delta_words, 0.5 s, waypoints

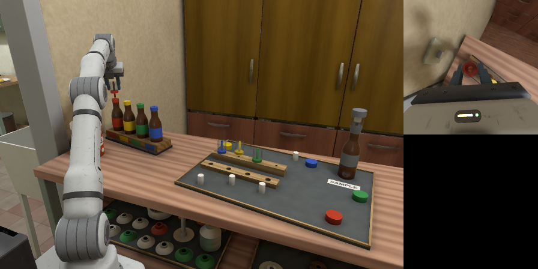R -407 281 1271, -8 89 44, 99 1 15, 35. Base. Camera 1662, 0 38 93, 100 1 0

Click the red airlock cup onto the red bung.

R down 5 near 1 tipaway 0 close 10 B500500500
